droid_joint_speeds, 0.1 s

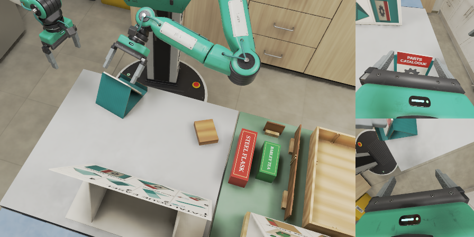R joints 90 63 -84 128 94 -89 -4, 451 -251 170, 3 9 -100, 94 -35 0, 110. L joints 72 19 -91 133 18 -92 85, 472 -55 143, 74 -34 -58, -40 -92 2, 110. Torso joints 587. Base. Camera 1236 230 1053, -56 -5 -83, -16 99 5

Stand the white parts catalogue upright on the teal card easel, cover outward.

[0.00, 0.00, 0.00, 0.00, 0.00, 0.00, 0.00, 0.00, 0.14, 0.28, 0.31, 0.28, 0.57, -0.11, -0.15, 0.00, -0.001, 0.000, 0.000, 0.00]
